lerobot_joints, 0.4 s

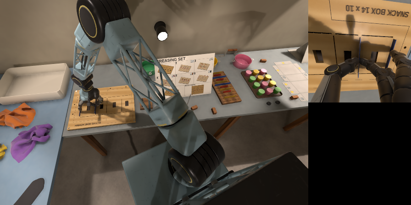R joints -15 52 14 99 -18 26 -34, 693 308 51, 5 8 -100, 29 95 9, 0, tips 0 -12 175, 30 94 176, 0 7 177, -30 94 176. Torso joints 583. Base. Head -25 56. Camera 5 174 922, 50 -24 -83, -42 -91 0
{"j1.pos": -14.6, "j2.pos": 51.8, "j3.pos": 13.9, "j4.pos": 99.3, "j5.pos": -18.0, "j6.pos": 26.5, "j7.pos": -34.4, "grip.pos": 0, "thumb_x.pos": 0.0, "thumb_y.pos": -12.2, "thumb_z.pos": 175.5, "index_x.pos": 30.3, "index_y.pos": 94.1, "index_z.pos": 175.9, "middle_x.pos": 0.0, "middle_y.pos": 7.5, "middle_z.pos": 176.9, "ring_x.pos": -30.3, "ring_y.pos": 94.4, "ring_z.pos": 176.0, "t1.pos": 583.1, "forward.pos": 0.0, "left.pos": 0.0, "turn_left.pos": 0.0, "pan.pos": -25.0, "tilt.pos": 56.3}

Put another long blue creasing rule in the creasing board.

{"j1.pos": -15.7, "j2.pos": 50.0, "j3.pos": 13.2, "j4.pos": 99.9, "j5.pos": -18.2, "j6.pos": 26.7, "j7.pos": -33.4, "grip.pos": 0, "thumb_x.pos": 0.0, "thumb_y.pos": -2.0, "thumb_z.pos": 171.3, "index_x.pos": 30.3, "index_y.pos": 94.2, "index_z.pos": 175.9, "middle_x.pos": 0.0, "middle_y.pos": -8.4, "middle_z.pos": 169.2, "ring_x.pos": -30.3, "ring_y.pos": 94.1, "ring_z.pos": 176.2, "t1.pos": 583.1, "forward.pos": 0.0, "left.pos": 0.0, "turn_left.pos": 0.0, "pan.pos": -25.0, "tilt.pos": 56.3}
